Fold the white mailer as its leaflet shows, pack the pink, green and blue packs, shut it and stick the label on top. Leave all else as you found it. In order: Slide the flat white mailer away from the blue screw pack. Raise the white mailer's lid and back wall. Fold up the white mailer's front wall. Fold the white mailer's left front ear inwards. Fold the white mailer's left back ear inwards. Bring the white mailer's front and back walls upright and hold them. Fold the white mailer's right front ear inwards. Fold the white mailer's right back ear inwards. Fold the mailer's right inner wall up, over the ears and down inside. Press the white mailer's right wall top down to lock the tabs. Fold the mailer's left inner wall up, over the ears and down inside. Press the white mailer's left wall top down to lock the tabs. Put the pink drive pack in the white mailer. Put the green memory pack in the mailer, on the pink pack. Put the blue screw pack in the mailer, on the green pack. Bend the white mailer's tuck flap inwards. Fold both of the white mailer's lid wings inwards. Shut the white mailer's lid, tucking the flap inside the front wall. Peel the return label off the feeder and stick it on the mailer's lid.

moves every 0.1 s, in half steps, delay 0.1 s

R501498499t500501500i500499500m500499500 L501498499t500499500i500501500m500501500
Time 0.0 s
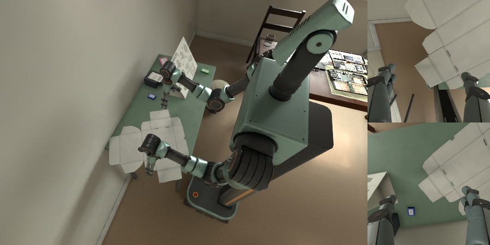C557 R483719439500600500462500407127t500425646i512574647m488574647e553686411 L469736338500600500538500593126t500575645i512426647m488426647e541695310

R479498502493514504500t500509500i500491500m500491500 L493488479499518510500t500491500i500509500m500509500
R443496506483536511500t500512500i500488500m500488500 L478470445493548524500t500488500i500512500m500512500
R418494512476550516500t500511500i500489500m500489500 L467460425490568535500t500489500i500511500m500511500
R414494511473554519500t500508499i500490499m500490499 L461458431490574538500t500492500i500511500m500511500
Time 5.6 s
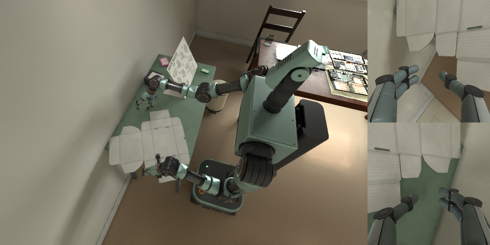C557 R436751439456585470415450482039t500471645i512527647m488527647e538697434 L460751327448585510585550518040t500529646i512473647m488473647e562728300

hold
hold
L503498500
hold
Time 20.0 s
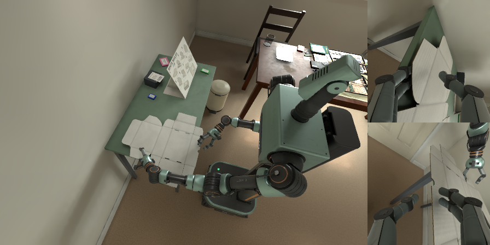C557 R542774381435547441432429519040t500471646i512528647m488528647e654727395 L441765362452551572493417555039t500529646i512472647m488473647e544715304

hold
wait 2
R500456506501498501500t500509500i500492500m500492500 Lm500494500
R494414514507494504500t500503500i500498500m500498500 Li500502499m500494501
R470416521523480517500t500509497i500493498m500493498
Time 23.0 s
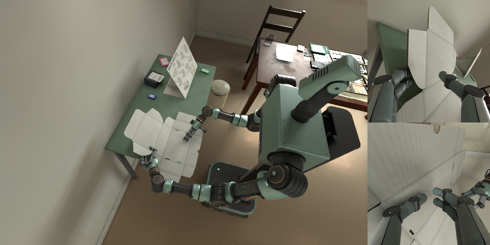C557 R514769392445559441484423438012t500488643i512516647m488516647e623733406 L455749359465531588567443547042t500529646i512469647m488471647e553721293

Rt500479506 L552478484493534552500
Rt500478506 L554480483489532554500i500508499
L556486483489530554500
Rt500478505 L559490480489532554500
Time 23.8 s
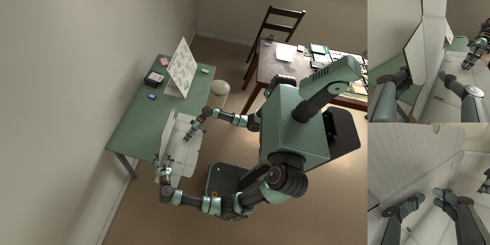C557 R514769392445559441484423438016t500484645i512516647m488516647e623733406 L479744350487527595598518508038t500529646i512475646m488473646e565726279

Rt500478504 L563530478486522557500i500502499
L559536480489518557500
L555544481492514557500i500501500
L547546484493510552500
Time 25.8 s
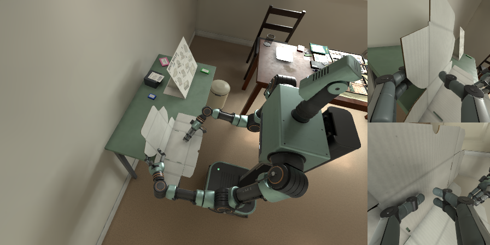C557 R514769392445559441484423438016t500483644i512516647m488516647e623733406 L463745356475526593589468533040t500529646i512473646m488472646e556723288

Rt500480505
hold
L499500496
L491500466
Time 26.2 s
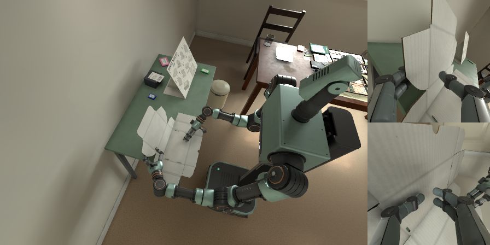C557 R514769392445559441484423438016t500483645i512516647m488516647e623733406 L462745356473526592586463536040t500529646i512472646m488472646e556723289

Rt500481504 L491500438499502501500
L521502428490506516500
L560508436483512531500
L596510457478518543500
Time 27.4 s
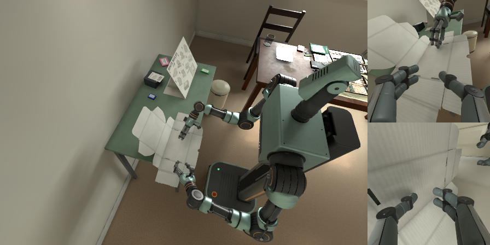C557 R504763393458565436482426436028t500471648i512516647m488516647e605731410 L509751341475543587591542506040t500529646i512472646m488472646e598727262

R462530502503488489500 L602516561478518543500
R482538502501494493500 L590532560482516535500
R499536501 L571548553486514526500
R501524501 L543552539492508514500
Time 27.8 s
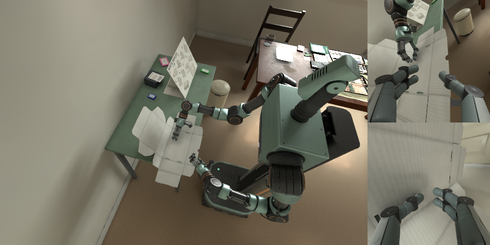C557 R495768393471569433482428433017t500482645i512516647m488516647e589724413 L530756354471548583573567487040t500529646i512472646m488472646e623728282

L516542521
Rt500492504 L501524507
R501508496500500500500t500490505
Rt500488505
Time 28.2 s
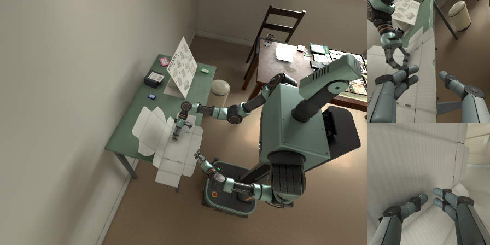C557 R495770393471569434482428433009t500490642i512516647m488516647e588724414 L536765359471549582568571482040t500529646i512472646m488472646e629726294

Rt500486505
Rt500484505
Rt500483505
Rt500482506 L499500499
Rt500481506 L497500497
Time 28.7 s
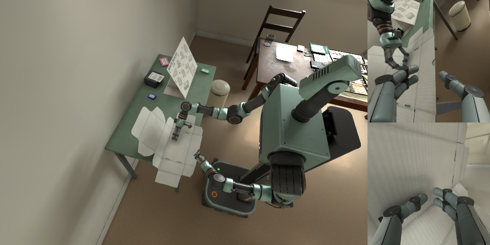C557 R494770393471569433482428433011t500489643i512516647m488516647e588724414 L536765359471549582568571482040t500529646i512472646m488472646e629726294

Rt500480506
Rt500479505
R504514499t500479505 L499500501
Rt500478505
Rt500478505 L494512500
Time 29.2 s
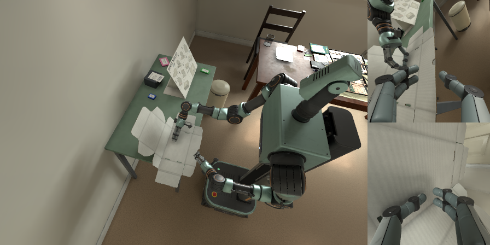C557 R494769393471569433482428433013t500486644i512516647m488516647e588724414 L535765359471549582568571482040t500529646i512472646m488472646e629726293

Rt500477505 L489534497500498500500
Rt500476505 L479542499
L466536503
Rt500475505 L459522507
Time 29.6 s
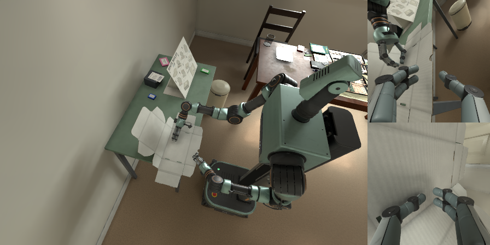C557 R494769393471569433482428433014t500485644i512516647m488516647e588724414 L533771359470549582569571482040t500529646i512472646m488472646e626728292

L460508509
Rt500475505 L470490507499500493500
L483470506497500483500
Rt500475505 L483454506494500472500
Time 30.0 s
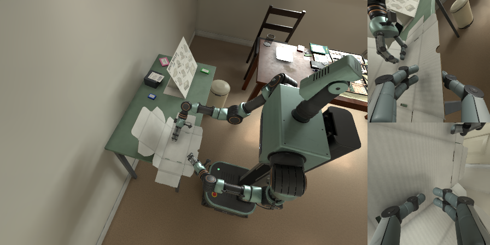C557 R494769393471569433482428433015t500485644i512516647m488516647e588724414 L525773360472550582570569482040t500529646i512472646m488472646e618730293

L470442507493502459500
L458442509493502456500
Rt500475505 L445448513493502459500t500496499
L438460517494502463500t500494499
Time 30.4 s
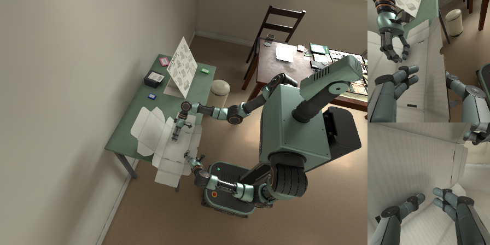C557 R494769393471569433483428433015t500484644i512516647m488516647e588724414 L521763361486559579585548479044t500533646i512472646m488472646e605733295

L432472520494502466500t500493499
L429490520496500470500t500492498
Rt500475504 L429504520494500472500t500491498
L435520517494500475500t500490498
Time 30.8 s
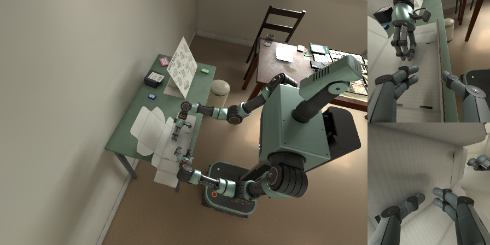C557 R494769392471569433483428433016t500484645i512516647m488516647e588724414 L507758364503564577594524476044t500533646i512472646m488472646e581732299

L439532516496498482500
L449540515497498489500t500491498
L465540510
L487522502t500490498
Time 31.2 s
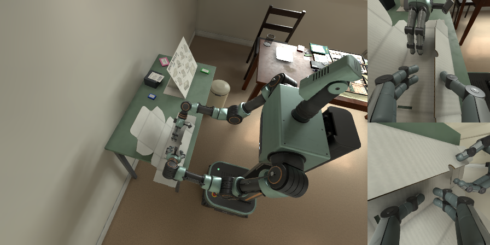C557 R494769393470568434483428433017t500483645i512516647m488516647e588724414 L496763368513565575596509475043t500532645i512472646m488472646e565727303

Rt500478504 L517492494499498507500t500486499
L542472488502498516500t500486499
Rt500478505 L565462485504500527500t500489498
L576472482507500532500t500494499
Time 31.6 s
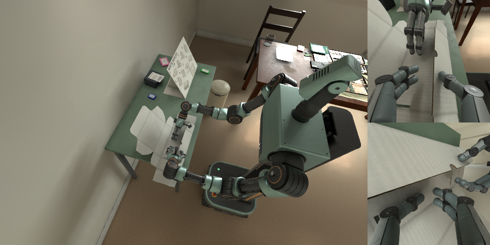C557 R494769393471568433483428433016t500483644i512516647m488516647e588724414 L499761367511565575596512476036t500525645i512472646m488472646e569729302

L582492482509500537500t500497499
Rt500478505 L566502487507500530500t500500501
L534502494503500514500t500505501
L507500499t500508501
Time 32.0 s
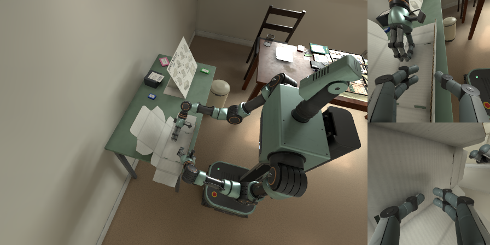C557 R494769393470569433483428433017t500483644i512516647m488516647e588724414 L514758363495562578591535477031t500520644i512472646m488472646e592734297

Rt500479505
hold
hold
L508478483500506506500t500496500i500504500m500503500
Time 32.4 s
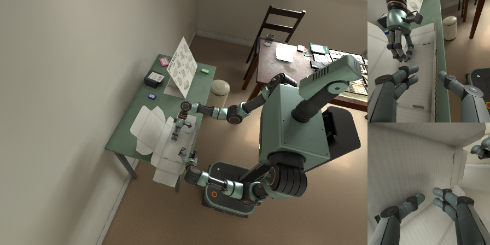C557 R494769393471569433483428433016t500484644i512516647m488516647e588724414 L515758363495562578590536477039t500528645i512472646m488472646e594734297

Rt500479505 L517462466500512511500m500504500
L517470455499526521500i500504500m500504500
L512490450499538530500t500496500i500504500m500504500
L507502450500546534500t500496500i500504500m500504500
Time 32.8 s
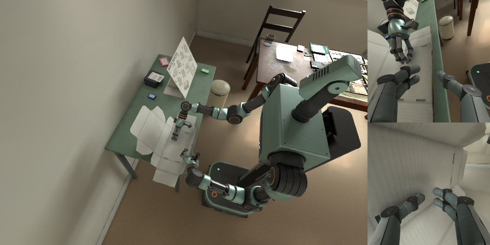C557 R494769393471569434483428433016t500484644i512516647m488516647e588724414 L518753357497562578584544469032t500524645i512476646m488475646e594733289

L507508453499546535500t500496500i500504500m500504500
L505510455500546537500t500496500i500504500m500504500
L505510455499546535500t500496500i500504500m500504500
L504510456499546535500t500496500i500504500m500504500
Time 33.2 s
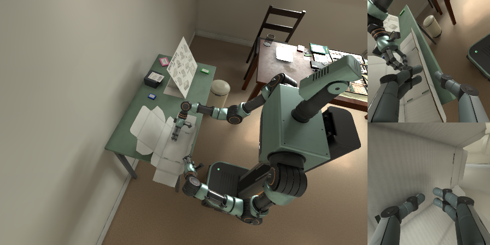C557 R494769393471569434483428433016t500484644i512516647m488516647e588724414 L519754346507563578555562444023t500520645i512480646m488479646e589731276

L503512458500546537500t500496500i500504500m500504500
L498520459499546538500t500496500i500504500m500504500
L494526460497546537500t500496500i500504500m500504500
L484538468499546535500t500496500i500504500m500504500
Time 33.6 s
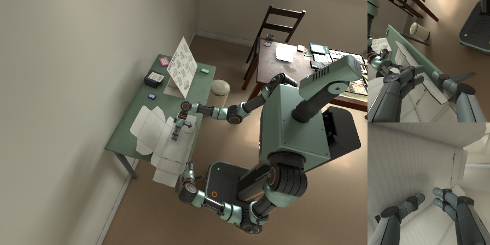C557 R494769393471569434483428433016t500484644i512516647m488516647e588724414 L520757337515566573515572432014t500515645i512485646m488484646e585728268

L477544475499540533500t500496500i500504500m500504500
L483530486499526521500t500496500i500504500m500504500
Lt500496500i500504500m500504500
Lt500496500i500504500m500504500
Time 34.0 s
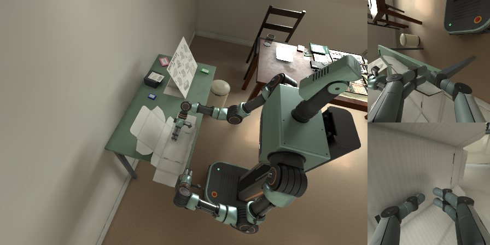C557 R494769393471569434483428433016t500484644i512516647m488516647e588724414 L516765331520570568481571432004t500510645i512489646m488488646e581728269

Lt500496500i500504500m500504500
Li500504500m500504500
Lt500501500i500501500m500499500
Lt500495498i500504498m500504498
L500500503t500488494i500509496m500509496
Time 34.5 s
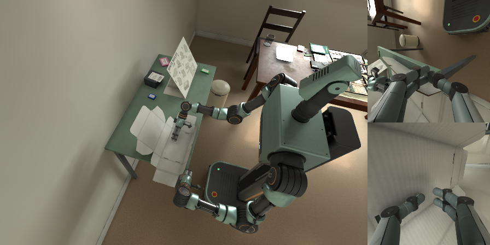C557 R494769393471569434483428433016t500484644i512516647m488516647e588724414 L516765331520571568480571432000t500506645i512494647m488493646e581728269

Rt500479506 Lt500481490i500514493m500515493
Lt500485492m500512495
Lt500492496i500507497m500506498
Rt500479505 Lt500499500i500502500m500501500
L484498504t500502500i500499500m500499500
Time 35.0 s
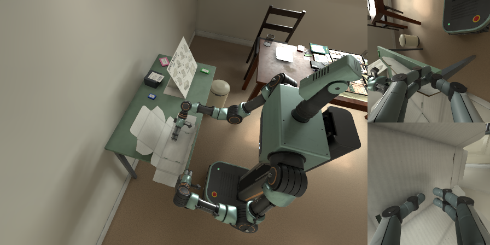C557 R494769393471569434483428433015t500484645i512516647m488516647e588724414 L516765331520571568480571432000t500502643i512497645m488496645e581728269

Rt500479504 L459494510t500501500m500499500
L439492522i500501500
L437490533i500501500m500501500
L445490544t500499500
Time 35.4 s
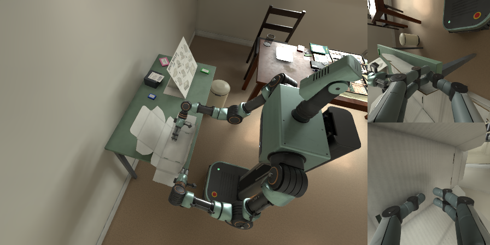C557 R494769393471569434483428433015t500484645i512516647m488516647e588724414 L509764333520571568480571432000t500504644i512495646m488495646e574728274

L457490558
L468492567
L475500571
L491510569
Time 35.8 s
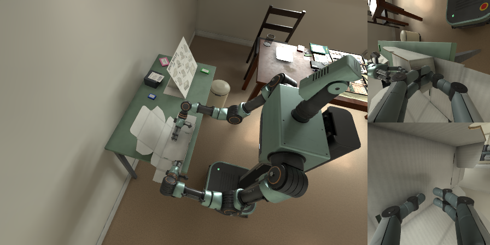C557 R494769393471569434483428433015t500485645i512516647m488516647e588724414 L499762345520571568480571432000t500504645i512495646m488495646e564727287

Rt500478504 L509518568
L532524559i500501500
L548526545
L528510511
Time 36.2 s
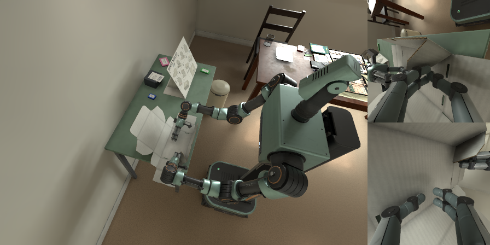C557 R494769393471569434483428433015t500485644i512516647m488516647e588724414 L501766358520571568480571432000t500504645i512496646m488495646e566728299

L480484469t500498500
L451468430500494500500
L460468407500482500500t500498499
L474480407500466500500
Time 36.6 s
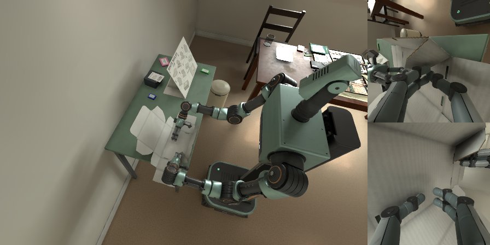C557 R494769393471569433483428433015t500484644i512516647m488516647e588724414 L499764354519571568481570432000t500504645i512495647m488495646e565728295

L475490417500450500500t500499499
L464498431501442501500t500498499i500502499m500502499
L447502445501446501500
L423506469500460500500m500502500
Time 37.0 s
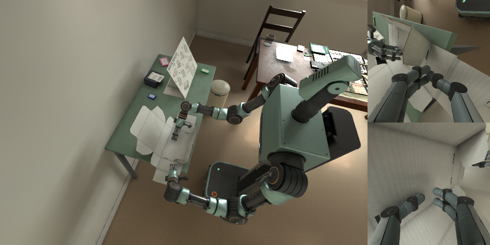C557 R494769393470569434483428433016t500484644i512516647m488516647e588724414 L492762336496571570504570429000t500504645i512495647m488495646e571727276

L405510499
L396512521500494500500
L394512525m500501499
L403510525
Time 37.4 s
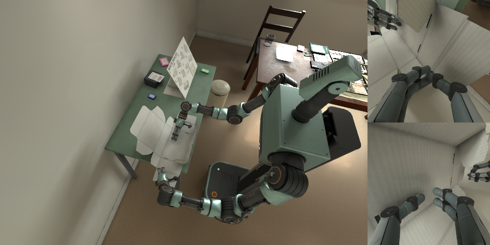C557 R494769393471569434483428433016t500484644i512516647m488516647e588724414 L473764333483571569517571432000t500504645i512496646m488495646e560724279

L412508523
L424510526
L448510553
L472508582
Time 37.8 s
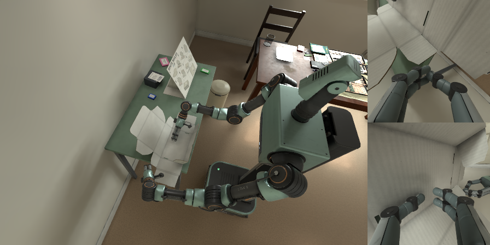C557 R494769393471569434483428433016t500484644i512516647m488516647e588724414 L454766338483570569517571432000t500504645i512496646m488495646e542713290

L492506568
L499502530
Rt500479505 L501502501
L501500499500500500500
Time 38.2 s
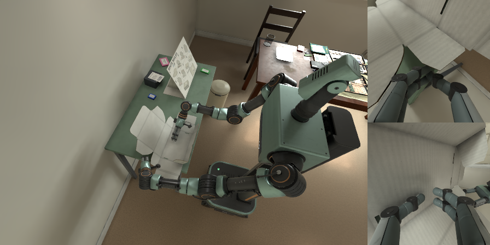C557 R494769393471569433483428433016t500484644i512516647m488516647e588724414 L450767351483571569517571431000t500504645i512496646m488495646e536708299

hold
L503498500
L523494494
L547488487500502500500
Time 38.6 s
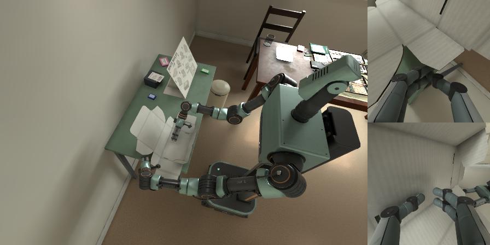C557 R494769393471569434483428433016t500484644i512516647m488516647e588724414 L450767350483571569517571431000t500504645i512496646m488495646e537708299

L565488483500504500500
L569488481500504500500
L573498488501506499500
Rt500479506 L572500495501508499500
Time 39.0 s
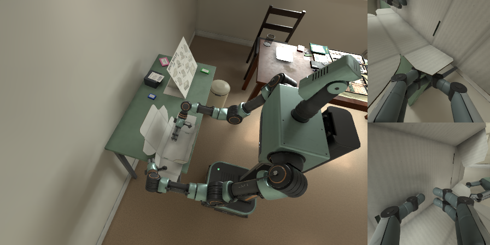C557 R494769393471569434483428433015t500484644i512516647m488516647e588724414 L461765347484571569515571431000t500503645i512495647m488495646e549719293

L568498511500512500500
L560490531500514500500
L546484548500514500500
L533484561500514500500
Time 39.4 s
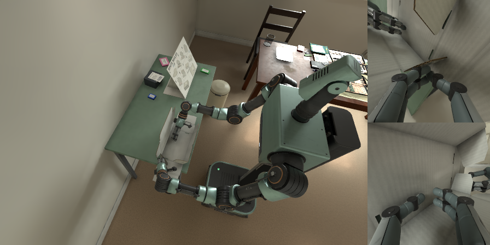C557 R494769393471569434483428433015t500484645i512516647m488516647e588724414 L476764349489571570510571430000t500503645i512496646m488495646e560725291

L517498565500512500500
Rt500478504 L506514568
L495528565500504500500
L483532557m500501500
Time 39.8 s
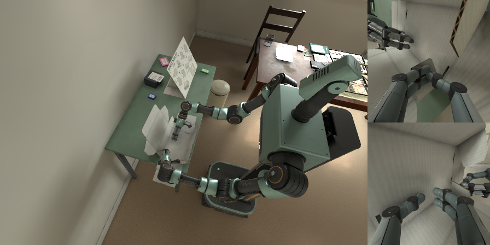C557 R494769393471569434483428433015t500484645i512516647m488516647e588724414 L481763362495571571505571430000t500504645i512496646m488495646e561725301

L486510514500500500500
L498474456
L494458418500496500500
L477460410500494500500
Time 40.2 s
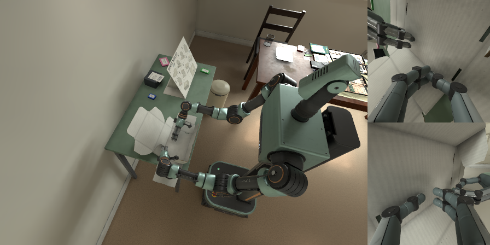C557 R494769393471569433483428433015t500485645i512516647m488516647e588724414 L479765365495571570504571429000t500503645i512496646m488495646e558724303

L472472408500494494500
L481478405500494489500
L498488425501486467500
L512496456502476441500
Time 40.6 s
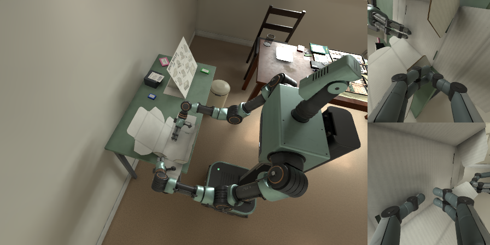C557 R494769393471569433483428433015t500484645i512516647m488516647e588724414 L474758345495571570510570430000t500503645i512496646m488495646e555723288

L517502480502470424500
L521508493501470419500
L523510497501470419500
L523510497501468419500
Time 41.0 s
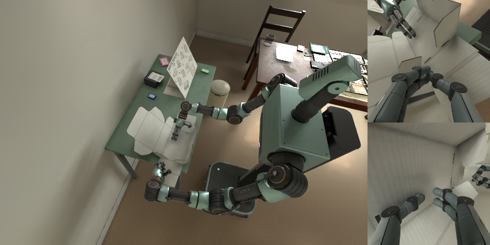C557 R494769393471569434483428433016t500484645i512516647m488516647e588724414 L478758338516567572556554437000t500503645i512496646m488495646e548717286

L523510497501468419500
L524510498501470419500
L517506500500478443500
Rt500479504 L507502501500490477500
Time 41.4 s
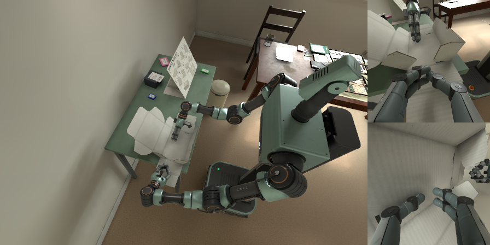C557 R494769393471569434483428433016t500484645i512516647m488516647e588724414 L483760338535551579589509455000t500503645i512496646m488495646e540711288

hold
L500500500500500500500
hold
hold
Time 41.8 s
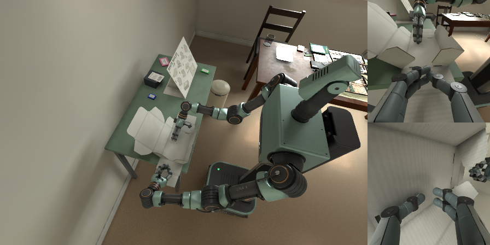C557 R494769393471569434483428433015t500484644i512516647m488516647e588724414 L484760338536547581591500459000t500503645i512496646m488495646e539711288

L501500501
Lt500507503i500494503m500493503
Lt500535507i500470505m500475506
Rt500478505 Lt500570500i500430499m500436501
Lt500580485i500418486m500417485
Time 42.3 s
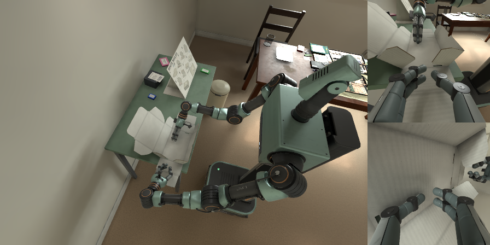C557 R494769393471569434483428433015t500484644i512516647m488516647e588724414 L484760338536547581591500459026t500523650i512479651m488480651e539711288

Lt500561479i500438482m500431479
Lt500532482i500468484m500462481
Lt500517487i500483488m500482487
Li500489491
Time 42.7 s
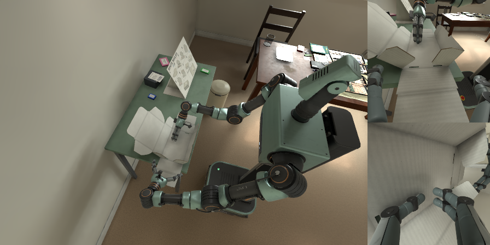C557 R494769393471569434483428433015t500484644i512516647m488516647e588724414 L484760338536547581591500459126t500595632i512407636m488404634e539711288

hold
Lt500502497
R508522500 L494508511496500501500
R508524500 L487520527489498506500
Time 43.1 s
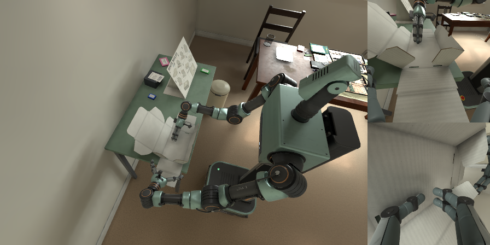C557 R494769393471569434483428433015t500484644i512516647m488516647e588724414 L484761338536547580591500459126t500601626i512399629m488398629e539711288

R508528500 L482528538484496507500
R508530500 L482532541483496506500
R507530499 L480532540483496506500
Rt500475506 L479530538483494509500
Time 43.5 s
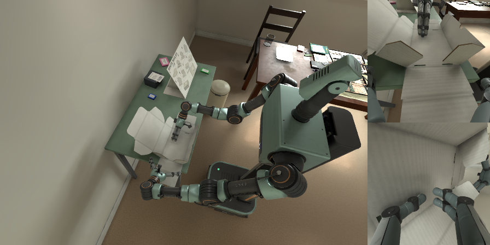C557 R494770393471569434483428433013t500487643i512516647m488516647e588724414 L481767345532557576592500461126t500601626i512399629m488398629e537709294

L488524541487496507500
Rt500473507 L498516545492498503500
Rt500472507 L510506544497498500500
Rt500471507 L521500538504500499500
